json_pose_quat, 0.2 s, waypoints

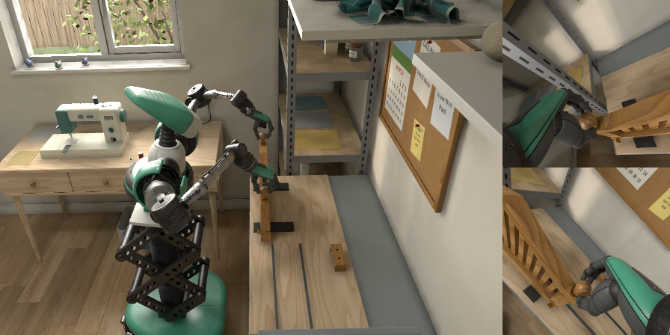R 439 -181 258, 0 1 -100, 97 26 0, 29, tips 15 24 124, 24 68 126, 6 69 126, -10 41 57, -21 41 52. L 442 267 253, -1 -1 -100, -95 -31 1, 26, tips 16 -26 124, 23 -67 126, 6 -67 125, -10 -41 57, -21 -40 52. Base. Camera 426 -1531 1185, -2 85 -52, 100 1 -3
{"right": {"position": [0.439, -0.181, 0.258], "rotation": [0.003, -0.608, -0.794, -0.001], "gripper": 0.029, "thumb": [0.015, 0.024, 0.124], "index": [0.024, 0.068, 0.126], "middle": [0.006, 0.069, 0.126], "ring": [-0.010, 0.041, 0.057], "little": [-0.021, 0.041, 0.052]}, "left": {"position": [0.442, 0.267, 0.253], "rotation": [0.005, 0.810, -0.586, 0.000], "gripper": 0.026, "thumb": [0.016, -0.026, 0.124], "index": [0.023, -0.067, 0.126], "middle": [0.006, -0.067, 0.125], "ring": [-0.010, -0.041, 0.057], "little": [-0.021, -0.040, 0.052]}, "base": [0.000, 0.000, 0.000]}

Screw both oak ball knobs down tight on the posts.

{"right": {"position": [0.439, -0.180, 0.257], "rotation": [0.003, -0.737, -0.676, -0.002], "gripper": 0.014, "thumb": [0.017, 0.035, 0.121], "index": [0.023, 0.062, 0.124], "middle": [0.006, 0.063, 0.124], "ring": [-0.010, 0.042, 0.056], "little": [-0.021, 0.042, 0.051]}, "left": {"position": [0.441, 0.268, 0.253], "rotation": [0.005, 0.712, -0.702, 0.004], "gripper": 0.012, "thumb": [0.015, -0.038, 0.121], "index": [0.023, -0.061, 0.124], "middle": [0.006, -0.061, 0.123]}}
